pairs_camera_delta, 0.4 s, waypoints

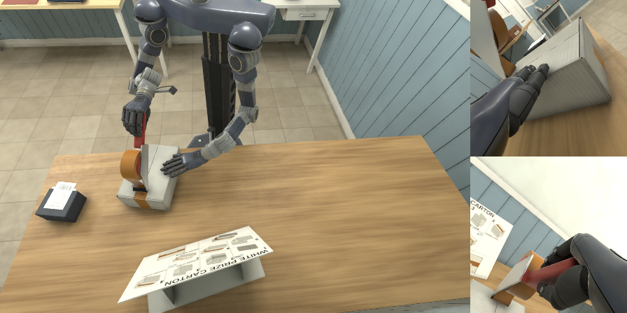R -348 -88 831, -11 98 19, -4 18 -98, 16, tips 15 30 124, 21 61 127, 4 62 126, -13 53 122, -27 55 110. L -215 56 1015, -33 59 74, 90 -3 43, 33, tips 55 -104 74, 27 -146 93, 4 -157 97, -18 -147 94, -40 -124 84. Base. Camera 1745, 3 -54 -84

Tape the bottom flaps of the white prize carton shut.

R: position x=-1 y=+3 z=+2 rotation rx=+1.6 ry=+0.2 rz=-0.1 grip=-14 thumb thumb_x=+3 thumb_y=+28 thumb_z=-11 index index_x=-2 index_y=-31 index_z=-15 middle middle_x=+1 middle_y=-12 middle_z=-5 ring ring_x=+0 ring_y=+1 ring_z=+0 little little_x=+0 little_y=+0 little_z=+0 | L: position x=+1 y=+4 z=+6 rotation rx=+1.1 ry=+1.9 rz=-1.1 grip=-16 thumb thumb_x=+0 thumb_y=+0 thumb_z=+0 index index_x=+0 index_y=+6 index_z=+7 middle middle_x=+0 middle_y=+11 middle_z=+11 ring ring_x=+0 ring_y=+4 ring_z=+5 little little_x=+0 little_y=+0 little_z=+0 | base forward=+0 left=+0 turn_left=+0.0
